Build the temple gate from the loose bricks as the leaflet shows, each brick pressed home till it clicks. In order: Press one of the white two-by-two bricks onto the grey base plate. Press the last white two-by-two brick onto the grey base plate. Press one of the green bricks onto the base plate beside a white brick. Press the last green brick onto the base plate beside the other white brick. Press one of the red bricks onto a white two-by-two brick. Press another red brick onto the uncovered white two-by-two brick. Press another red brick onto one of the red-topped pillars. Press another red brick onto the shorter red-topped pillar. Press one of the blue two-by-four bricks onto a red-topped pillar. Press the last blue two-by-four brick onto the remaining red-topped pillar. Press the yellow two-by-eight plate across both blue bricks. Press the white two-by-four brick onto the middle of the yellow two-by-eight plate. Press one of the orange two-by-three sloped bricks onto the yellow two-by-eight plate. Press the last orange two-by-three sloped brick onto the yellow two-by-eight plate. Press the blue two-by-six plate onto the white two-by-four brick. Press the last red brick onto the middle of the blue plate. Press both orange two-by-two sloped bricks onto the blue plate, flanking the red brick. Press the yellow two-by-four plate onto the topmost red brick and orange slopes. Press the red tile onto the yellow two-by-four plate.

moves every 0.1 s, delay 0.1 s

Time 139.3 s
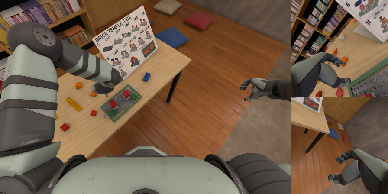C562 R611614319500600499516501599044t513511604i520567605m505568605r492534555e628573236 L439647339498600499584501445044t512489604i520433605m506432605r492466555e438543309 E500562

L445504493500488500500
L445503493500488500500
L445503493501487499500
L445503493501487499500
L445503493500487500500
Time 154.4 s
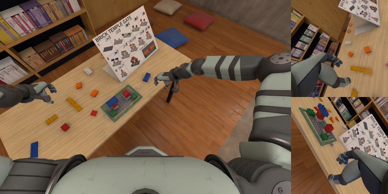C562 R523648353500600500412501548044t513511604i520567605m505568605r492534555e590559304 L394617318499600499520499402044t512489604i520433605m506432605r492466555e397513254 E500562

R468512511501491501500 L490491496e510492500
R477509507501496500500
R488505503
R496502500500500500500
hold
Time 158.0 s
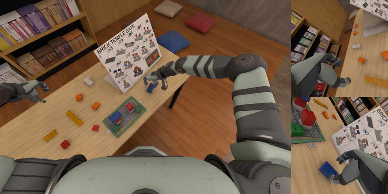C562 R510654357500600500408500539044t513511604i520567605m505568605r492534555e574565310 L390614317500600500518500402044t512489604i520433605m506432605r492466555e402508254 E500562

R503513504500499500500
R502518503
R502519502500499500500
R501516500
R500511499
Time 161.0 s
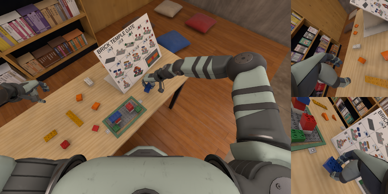C562 R505652352500600500410500543026t513519604i519558605m505558605r492534549e574563311 L390614317500600500518500402044t512489604i520433605m506432605r492466555e402508254 E500562

R470483462500512500500
R469483462500512500500r500501499
R469482462500512500500
R471486462500512500500
R473491464500511500500
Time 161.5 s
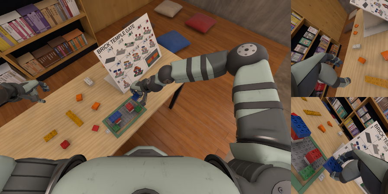C562 R491643335500600500420500560026t513519604i519558605m505558605r492535547e567556312 L390614317500600500518500402044t512489604i520433605m506432605r492466555e402508254 E500562

R478498472499507500500
R487507483499503500500e481508502
R495511492500501500500
hold
R501502499
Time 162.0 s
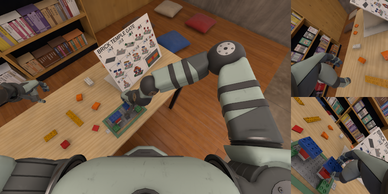C562 R480642321500600500429500570026t513519604i519558605m505558605r492536547e555557313 L391614317500600500518500402044t512489604i520433605m506432605r492466555e402508254 E500562

hold
hold
hold
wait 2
R501507503500501499500t503528489i499486496m499487495r500501500
R502513505499501499500t503529489i499485496
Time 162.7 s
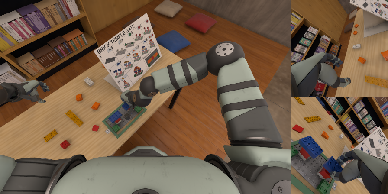C562 R480643321500600500429500570026t513519604i519558605m505558605r492536547e555557313 L390614317500600500518500402044t512489604i520433605m506432605r492466555e402508254 E500562

R502512504499501499500m500486495
R502507503
R500503500
R498502499
R498502498
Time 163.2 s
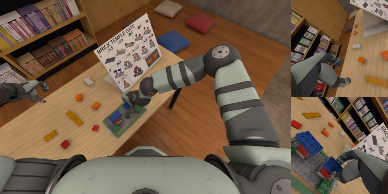C562 R480647323501600499430501571026t513520604i521558605m506558605r492537547e554560313 L390614317500600500518500402044t512489604i520433605m506432605r492466555e402508255 E500562

R499502496
R502502496
R504503497
R504503500
R503503502
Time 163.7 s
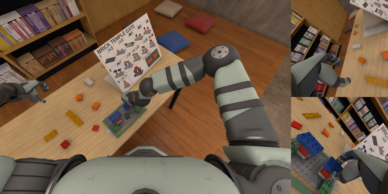C562 R480647322501600499430501571026t513520604i521558605m506558605r492537547e554560313 L390614317500600500518500402044t512489604i520433605m506432605r492466555e402508254 E500562

R501503502
R499502500
R499502498
R499503497
R500504497t504529489
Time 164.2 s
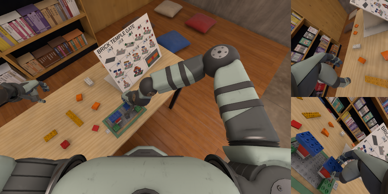C562 R480647323501600499430501571026t513520604i521558605m506558605r492537547e553560313 L390614317500600500518500402044t512489604i520433605m506432605r492466555e402508255 E500562

R501505498
R502506498
R502508498
R501510498
R501510498
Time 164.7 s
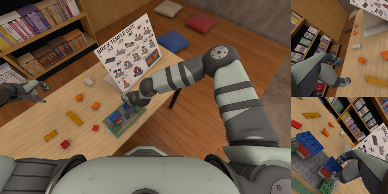C561 R480647323501600500430501571026t513520604i521558605m506558605r492537547e553560313 L390614318500600500518500402044t512489604i520433605m506432605r492466555e402508255 E500562

R502509498
R502510498
hold
Rt503529490
R502508498
R502506498
R501505498
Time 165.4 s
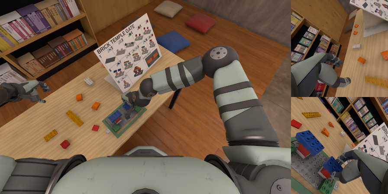C561 R479648323501600500430501571026t513519604i521557605m506558605r492537547e553561313 L390614318500600500518500402044t512489604i520433605m506432605r492466555e402508255 E500562

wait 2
Lt500501501i500499501m500501500
Lt500505501i499493501m499509497
Lt500513501i496486501m499521485
Lt500518499i495483499m499527469
Lt501516498i495485498m500522466
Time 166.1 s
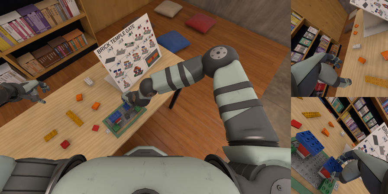C561 R479648323501600500430501571026t513519604i521557605m506558605r492537547e553560313 L390614318500600500518500402048t512494605i518425606m505442600r492466555e402508255 E500562

Li496492498m501511476
hold
Lt500502499m501501495
Lm500500496
Rt501515496i499492498m499493498 L501505499500502500500t500493501i500503501e499502504
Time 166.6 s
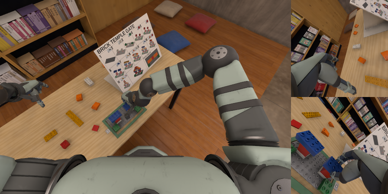C561 R479648323501600500430501571026t513519604i521557605m506558605r492537547e553560313 L390614318500600500518500402060t513510603i513411604m505464566r492466555e402508255 E500562

R502504498t500499500i500499500m500499500 L503514497500505500500t500490498i500506501e498505511
R502503498i500501500m500501500 L504521495500509500500t500487493i500509498e494510516
L505524494500513500500t500488489i500510494e491514517
R501502497t500500499i500501500m500501500 L506525494501516500500t500489488i500510489e489517517
R501500498t500499500i500501500m500501500 L507526493501517500500t499496494i500510489e489520518
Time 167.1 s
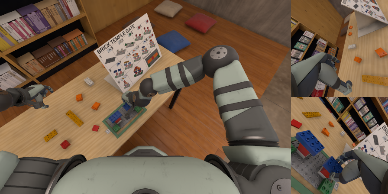C562 R480648323501600499430501571030t513517604i521559605m506559605r492537547e553560313 L392622316500600500506500400040t513496598i513422603m505464563r492466555e400512260 E500562

R503494499t500495500i500505500m500505500 L506526493500518500500t500496496i500504494e488521516
R507486501t500493500i499509500m500509500r500499504 L506526494500518500500i500504497e486523511
R518480502500501500500i499507500 L506526494500517500500t500496499i500503500m500500499
R534479504500503500500t500497500m499504500r500499504e535483496 L506526493500517500500t500499500i500500499
R547481507500506500500r500499504e546485493 L506526494500517500500t500498500i500500499
